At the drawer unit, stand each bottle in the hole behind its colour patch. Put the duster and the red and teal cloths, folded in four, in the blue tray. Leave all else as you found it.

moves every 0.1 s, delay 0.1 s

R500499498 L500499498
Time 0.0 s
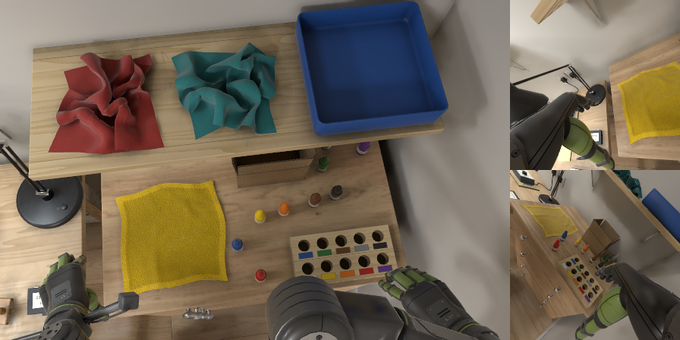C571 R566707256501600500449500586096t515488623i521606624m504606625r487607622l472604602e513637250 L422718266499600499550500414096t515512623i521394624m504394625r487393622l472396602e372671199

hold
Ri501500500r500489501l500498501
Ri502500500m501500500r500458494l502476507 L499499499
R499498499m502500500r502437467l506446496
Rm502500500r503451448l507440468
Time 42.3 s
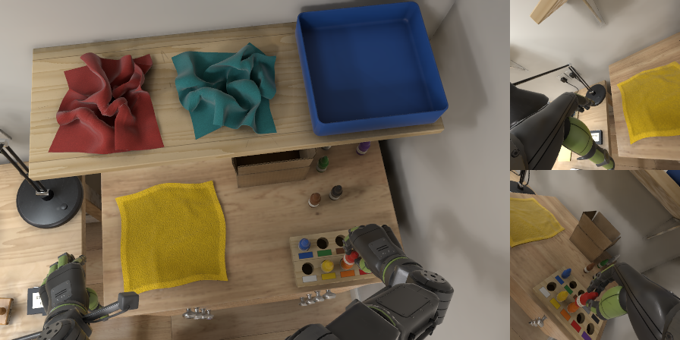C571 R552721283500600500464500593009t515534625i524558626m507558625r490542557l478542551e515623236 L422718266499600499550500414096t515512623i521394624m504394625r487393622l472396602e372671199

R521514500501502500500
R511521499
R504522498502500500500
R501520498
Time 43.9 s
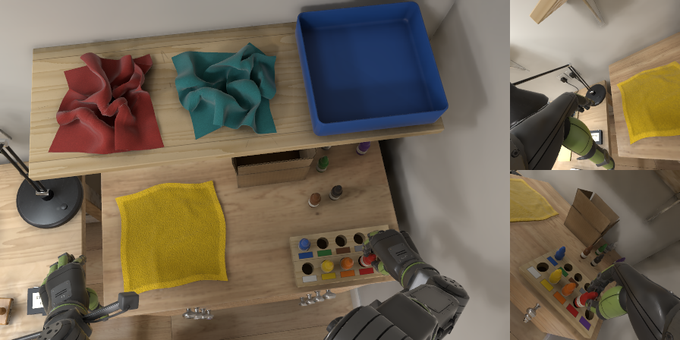C571 R562735284499600501466498594009t516534625i524558626m507558625r490543556l478542551e530632241 L422718266499600499550500414096t515512623i521394624m504394625r487393622l472396602e372671199

R500502499t501512496i499492497
R499503498
R499504498t501513496m499495497
R499504499
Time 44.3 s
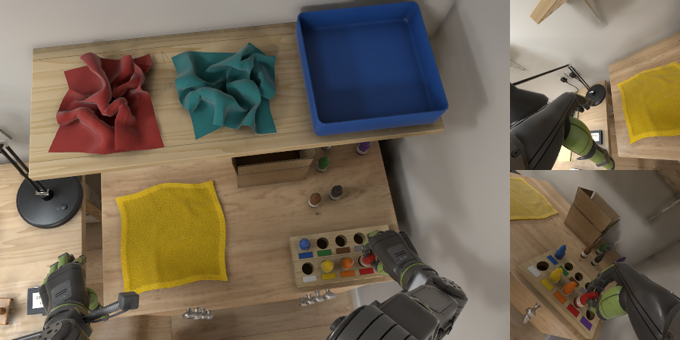C571 R562737284499600502466498594009t516534625i524558626m507558625r490543556l478542551e531633241 L422718266499600499550500414096t515512623i521394624m504394625r487393622l472396602e372671199

R500504499m500494497
R500504499m500495498
R499504499t502514496
R499504498
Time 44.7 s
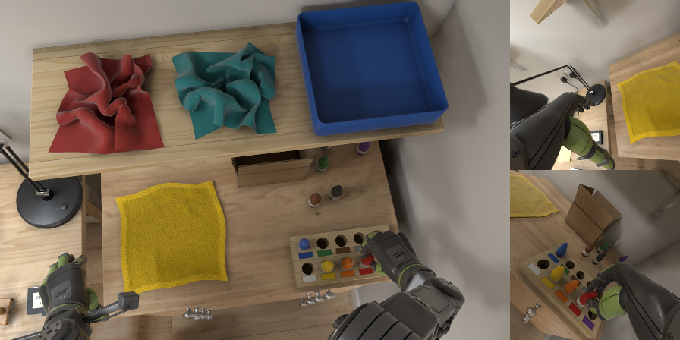C571 R562740284499600502466498594008t515534625i525558626m506557624r490543556l478542551e532634242 L422718266499600499550500414096t515512623i521394624m504394625r487393622l472396602e372671199

R500504498
R500504499
R500504499t502511497m500496499
R499504498
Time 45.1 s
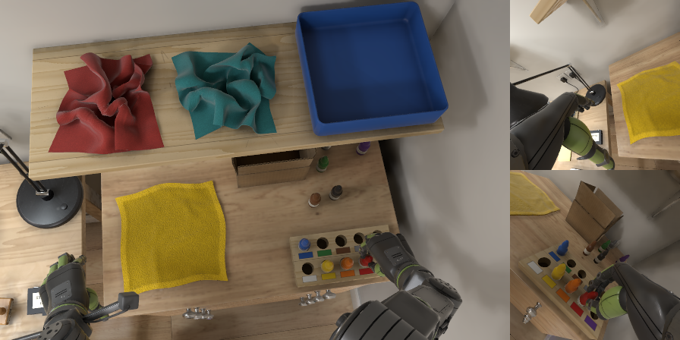C571 R562742284499600502466498594008t515534625i525558626m506557625r490543556l478542551e533635242 L422718266499600499550500414096t515512623i521394624m504394625r487393622l472396602e372671199

R499505498
R499504498
R500498499t501512496m500496498
Rt501513496i497492497
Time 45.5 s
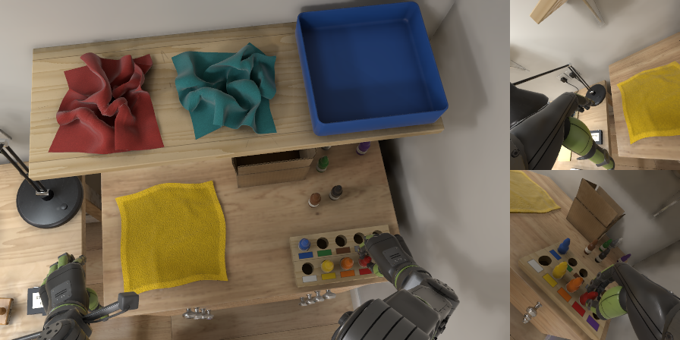C571 R562744284499600502466497594008t516534625i525558626m506557625r490543556l478542551e534636243 L422718266499600499550500414096t515512623i521394624m504394625r487393622l472396602e372671199

hold
R499499498
hold
hold
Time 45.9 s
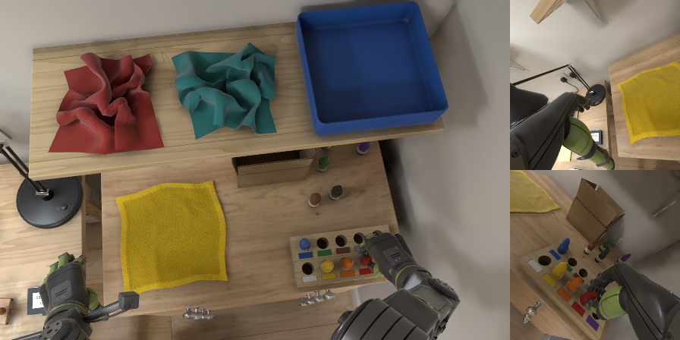C571 R562744284499600502466498594009t515534625i524558626m506557625r490543556l478542551e534636243 L422718266499600499550499414096t515512623i521394624m504394625r487393622l472396602e372671199

Rt502512496i499492497
Rt501505499i499496499m500498499
Rt500499500i500501500m500501500
Rt500497500i499503500m500503500
Rt500496500i500504500m500505500
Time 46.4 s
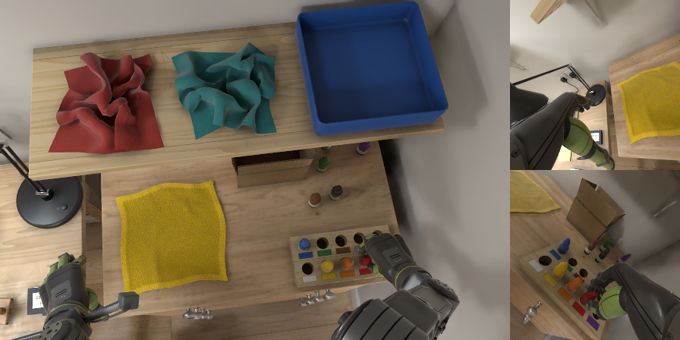C571 R562744284499600502466498594010t515533625i524559626m506558625r490543556l478542551e534636243 L422718266499600499550500414096t515512623i521394624m504394625r487393622l472396602e372671199

Rt500488500i501514500m500513500r500499502l500499501
Rt500491499i500511499r500498506l501498505
Rr500500505l500499503
Rt500499500i499501500r500499502l501498504
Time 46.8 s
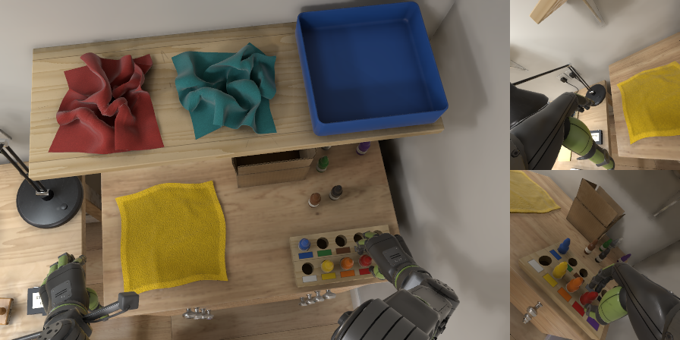C571 R562744284499600502466498594031t515523625i524571626m506569625r490541559l478541553e534636243 L422718266499600499550500414096t515512623i521394624m504394625r487393622l472396602e372671199

Rr500500502l501498503
Ri500499500
Rr500501503l500500502
Rr500500502
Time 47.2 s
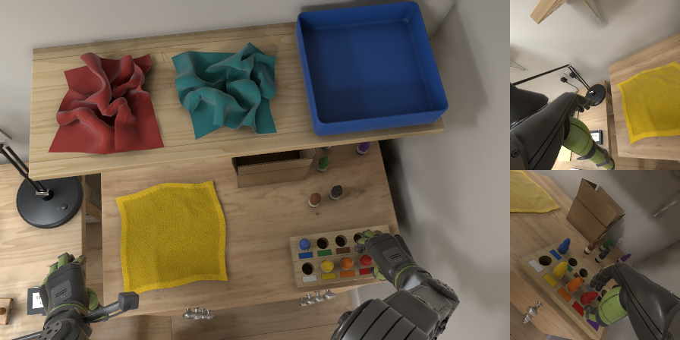C571 R562744284499600502466498594034t515522625i523572626m506572625r490541562l479538557e534636243 L422718266499600499550500414096t515512623i521394624m504394625r487393622l472396602e372671199

Rr500500502
Rl500500501
Rr500499501
R500495499r500499501
R500491499
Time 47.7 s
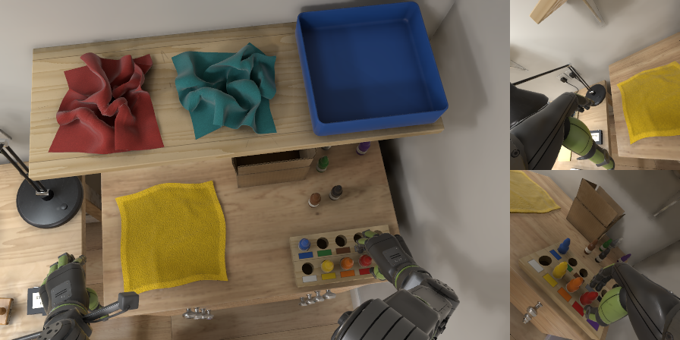C571 R562744284499600502466498594034t515522625i523571625m506572625r490541565l478539559e534636243 L422718266499600499550500414096t515512623i521394624m504394625r487393622l472396602e372671199

R499484499
R499479499
R497478505500501500500
R494481514500503500500
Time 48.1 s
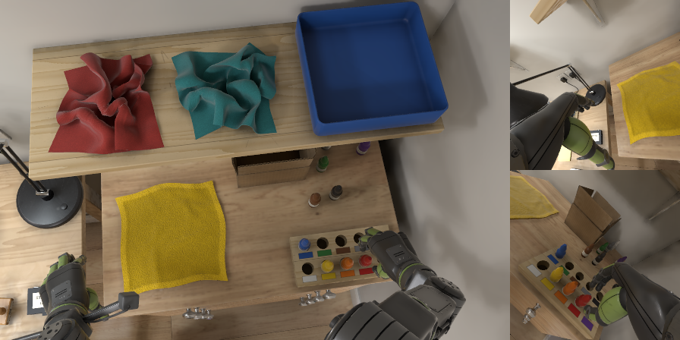C571 R562737284499600502467498594034t515522625i523571625m506572625r490540566l478539559e531633242 L422718266499600499550500414096t515512623i521394624m504394625r487393622l472396602e372671199

R492487525500504500500
R489495533499505500500e487505510
R487498537499506500500e487509512
R487499537500506499500e485511513
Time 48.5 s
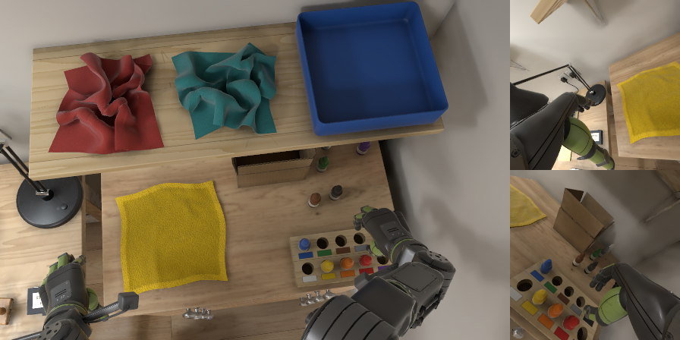C571 R558733296499600501473499596034t515522625i523571625m506572625r490540566l478539559e524633244 L422718266499600499550500414096t515512623i521394624m504394625r487393622l472396602e372671199

R487499537500506499500e484513514
R486498537500506500500e484515515
R487499536500506500500e485517515
R487501536500506499500e486519515
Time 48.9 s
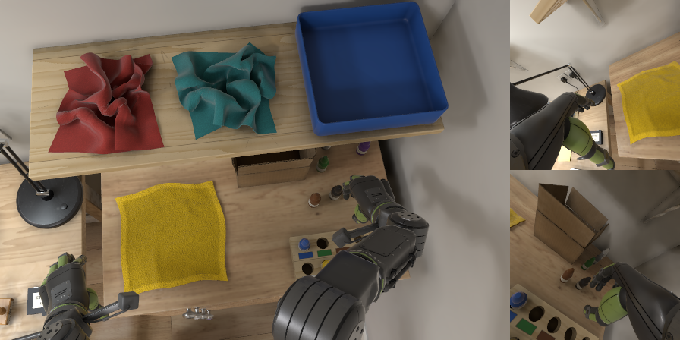C571 R552733313499600500482500598034t515522625i523571625m506572625r490540566l478539559e517638250 L422718266499600499550500414096t515512623i521394624m504394625r487393622l472396602e372671199

R490507528500504499500
R494515517501502500500
R498520508501502500500
R499520502
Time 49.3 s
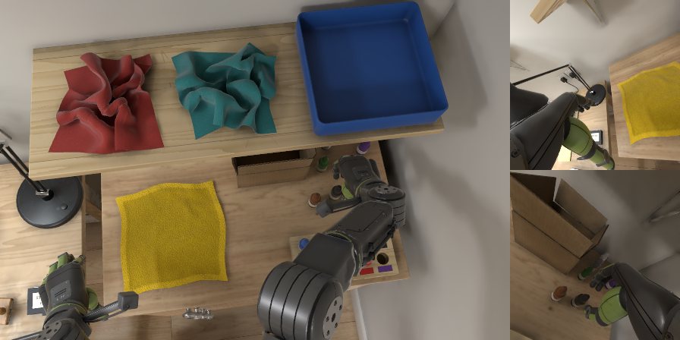C571 R548739324500600500487500599034t515522625i523571625m506572625r490540566l478539559e513646255 L422718266499600499550500414096t515512623i521394624m504394625r487393622l472396602e372671199

R499516498
R499510498
R500504498
hold
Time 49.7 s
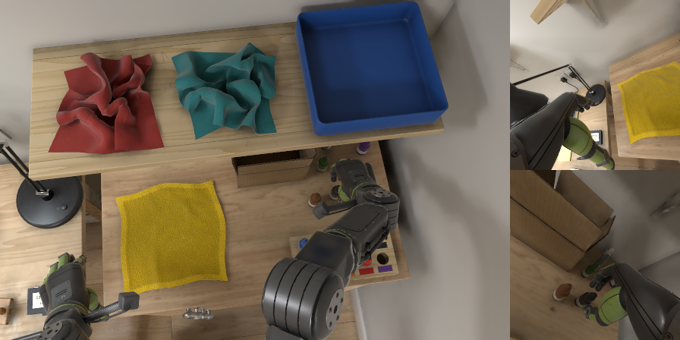C571 R548745324500600500488500599034t515522625i523571625m506572625r490540566l478539559e514650257 L422718266499600499550500414096t515512623i521394624m504394625r487393622l472396602e372671199

R499499499
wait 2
R499498498t500503500i500498500m500498500
R498498497t500506500i500495500m500496500
Rm500496500
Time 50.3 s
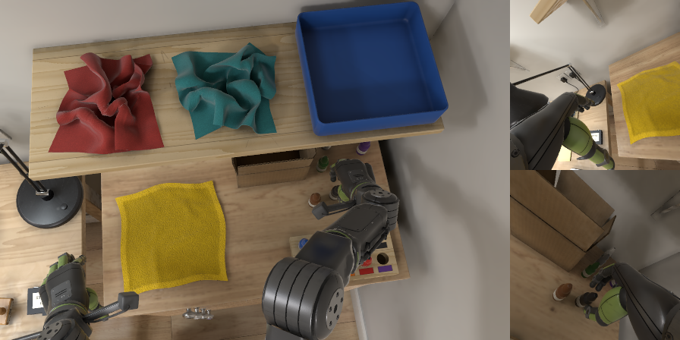C571 R548745325500600500488500599033t515523625i523571625m506571625r490540566l478539559e514650258 L422718266499600499550500414096t515512623i521394624m504394625r487393622l472396602e372671199

Rt500505500i500495500m500496500
Rt500505500i500495500m500496500
Rt500505500i500495500m500496500
Rt500505500i500495500m500496500
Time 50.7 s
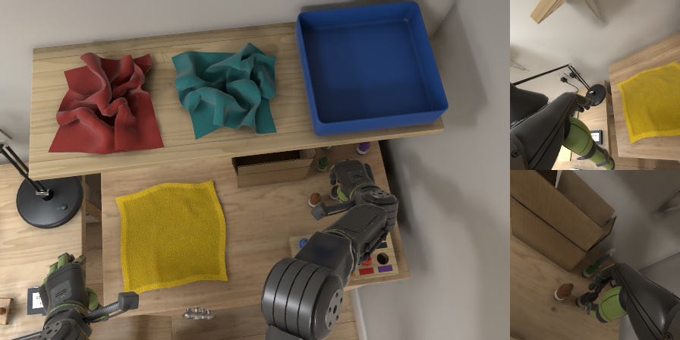C571 R548745324500600500488500599020t515530625i523564625m506566625r490540566l478539559e514650257 L422718266499600499550500414096t515512623i521394624m504394625r487393622l472396602e372671199

Rt500505500i500495500m500496500
Rt500505500i500495500m500496500
Rt500500499i500500499m500495500
Ri500500499m500495500
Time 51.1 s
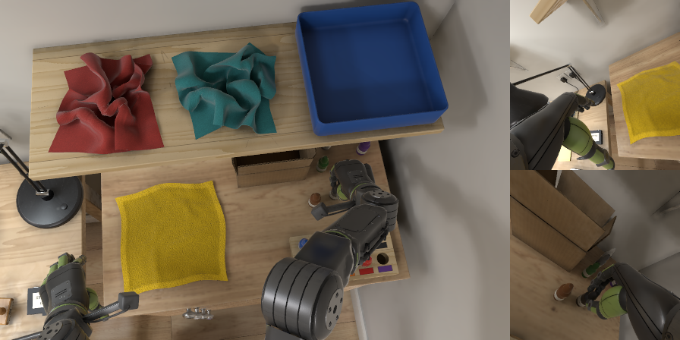C571 R548745324500600500488500599011t515534625i524559626m506561625r490540566l478539559e514650257 L422718266499600499550500414096t515512623i521394624m504394625r487393622l472396602e372671199

Rt500507498i499496499m500499499
Rt501514497i499493499m500499499r500500498l501501498
Rt501515496m500498498r500500497
Rt501513497i499493498m500496498r500500497l501501497
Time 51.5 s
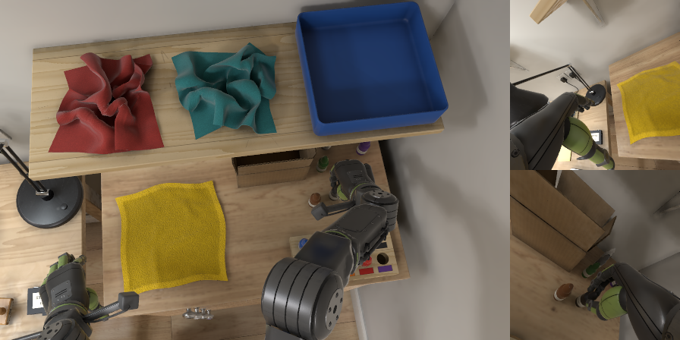C571 R548745324500600500488500599010t515534625i524559626m506560625r490540565l479539559e514650257 L422718266499600499550500414096t515512623i521394624m504394625r487393622l472396602e372671199

Rm500495498r500500497
Ri498492497r500500497l500500498
Rr500500497l500500498
R500498499t502512496r500500497l500500498
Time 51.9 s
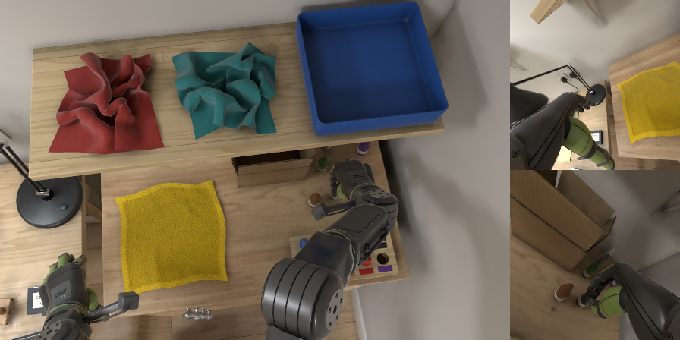C571 R548745324500600500488500599009t515535625i524559626m506561625r490540561l479540556e514650257 L422718266499600499550500414096t515512623i521394624m504394625r487393622l472396602e372671199

R500495499t502513496l500501498
R500490499m500494497r500501497l500501498
R499483498i499492497l500501498
R500479497t503514495l500501498e499490495
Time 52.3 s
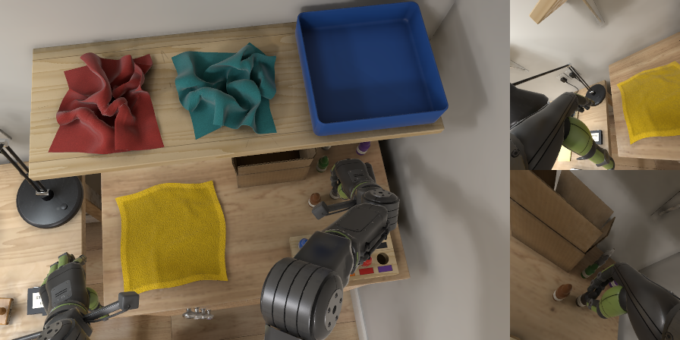C571 R548744324500600500488500599009t514535625i524559626m506560625r490541558l478541553e513649257 L422718266499600499550499414096t515512623i521394624m504394625r487393622l472396602e372671199

R503478494m499494497r500501499
R507479490500499500500i498492497
R513485483501498501500
R519493476501497501500t502514495i498491497r499501499
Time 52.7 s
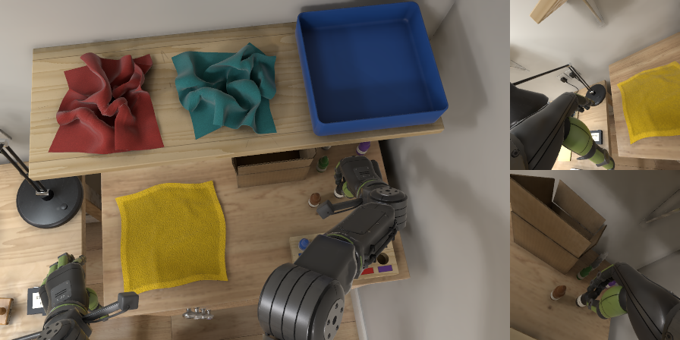C571 R549735322500600500487500599008t515536625i524558625m506560625r490542556l478542551e513644254 L422718266499600499550500414096t515512623i521394624m504394625r487393622l472396602e372671199

R522497473501497501500m500493497
R522498472502497500500t502515495e522492490
R522498472502497500500r500501500e523493489
R522498472501498501500e522496491
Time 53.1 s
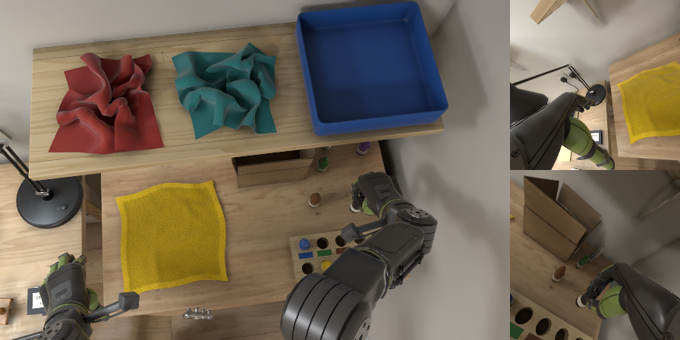C571 R558734312499600503483497598008t515536624i525558625m506560625r490543556l478542551e521640250 L422718266499600499550500414096t515512623i521394624m504394625r487393622l472396602e372671199

R521498474501498501500e519498492
R519498476501497500500e518499493
R515499480
R511500485501499501500
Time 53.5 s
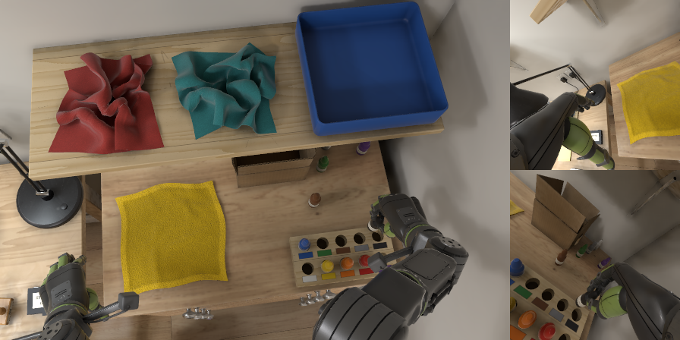C571 R568733301498600504479495598008t515536624i525558625m506560625r490543556l478542551e529637246 L422718266499600499550499414096t515512623i521394624m504394625r487393622l472396602e372671199

R506503491
R501504496500500500500
hold
R499500499
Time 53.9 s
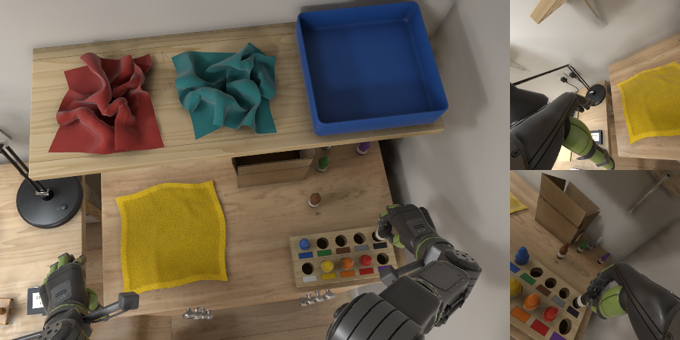C571 R571735298497600505478494597008t515536624i525558625m506560625r490543556l478542551e533638245 L422718266499600499550500414096t515512623i521394624m504394625r487393622l472396602e372671199

hold
Ri497490496
hold
hold
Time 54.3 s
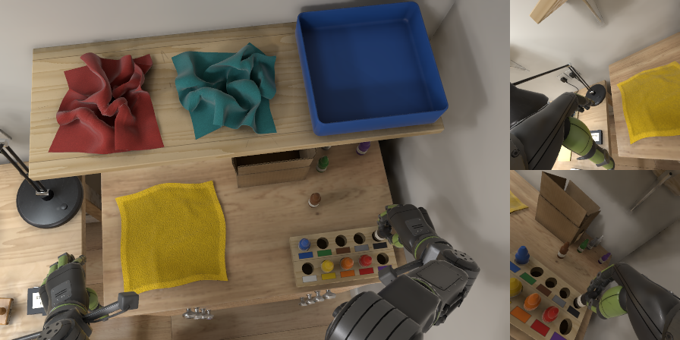C571 R571735298498600505478495597008t515536624i524558625m506560625r490543556l478542551e533638245 L422718266499600499550500414096t515512623i521394624m504394625r487393622l472396602e372671199

R500499498
R499501498501500499500
R499502498
R499502498501500500500
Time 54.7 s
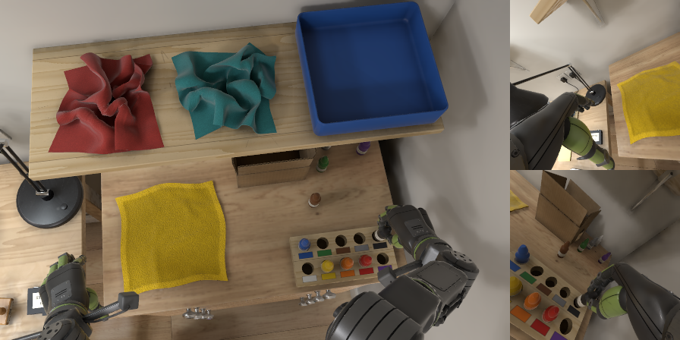C571 R571736297498600505478494597008t515536624i524558625m506560625r490543556l478542551e533638245 L422718266499600499550500414096t515512623i521394624m504394625r487393622l472396602e372671199

R499502498501500500500
R499503498
R500503499
R500504499
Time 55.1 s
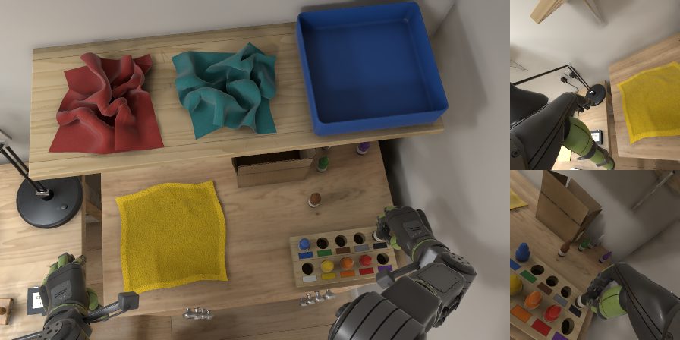C571 R571738297498600506478493597008t515536624i524558625m506560625r490543556l478542551e534639245 L422718266499600499550500414096t515512623i521394624m504394625r487393622l472396602e372671199

R500504498
R499504498
R499504499
R499504499
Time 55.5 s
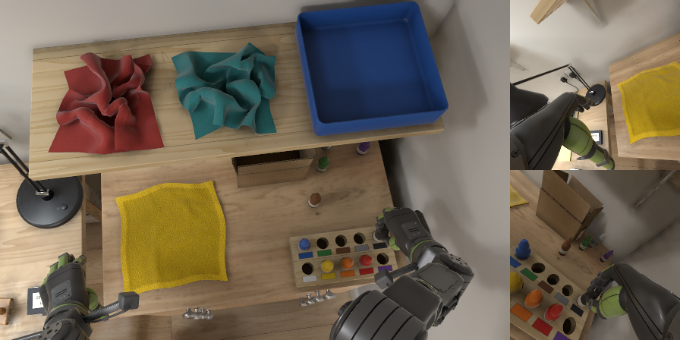C571 R571740297498600506478494597008t515536624i524558625m506560625r490543556l478542551e535640246 L422718266499600499550500414096t515512623i521394624m504394625r487393622l472396602e372671199

R500504499t503514496
R500504498
R500504498
R499504498
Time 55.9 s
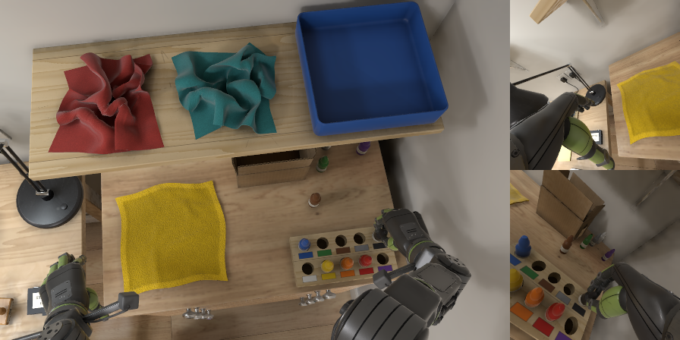C571 R571743297498600506478493597008t515535625i524558625m506560625r490543556l478542551e536642246 L422718266499600499550500414096t515512623i521394624m504394625r487393622l472396602e372671199

R499504499
hold
R500498498
hold
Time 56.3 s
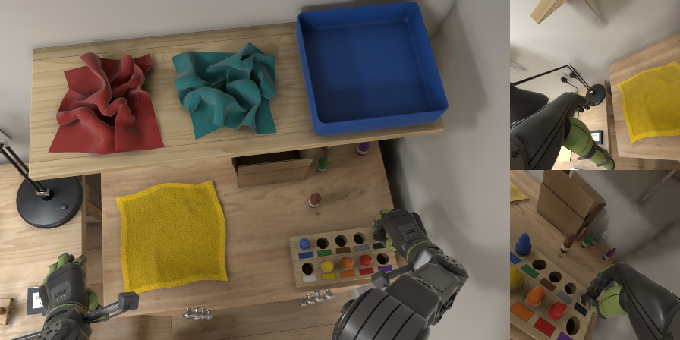C571 R571744297498600506478493597008t515535625i524558625m506560625r490543556l478542551e536643246 L422718266499600499550500414096t515512623i521394624m504394625r487393622l472396602e372671199

hold
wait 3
Rt502513496i498491497m500495498
Rt501505498i499496499m500498499
Rt500499500i500501500m500501500
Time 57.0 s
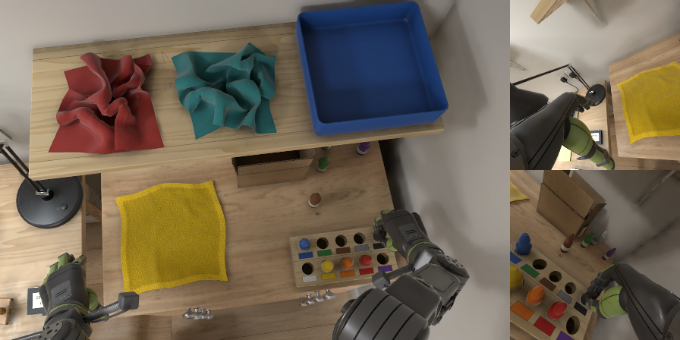C571 R571744297498600506478494597008t515535625i524558625m506560625r490543556l478542551e536643246 L422718266499600499550500414096t515512623i521394624m504394625r487393622l472396602e372671199

Rt500497500i500503500m500503500
Rt500496500i500505500m500505500
Rt500486499i500511499m500513500r500498503l500499503
Rt500489500i500510500m500510501r500497504
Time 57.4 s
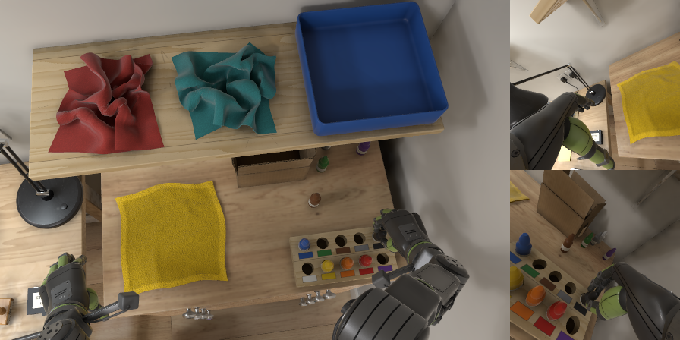C571 R571744297498600506478494597015t515532625i524561625m506563625r490543556l478542551e536643246 L422718266499600499550500414096t515512623i521394624m504394625r487393622l472396602e372671199

Rt500493500m500504500r500498507l501498506
Rt500499500
Rm500499500r500500504l500500503
Rr500500502l500500502
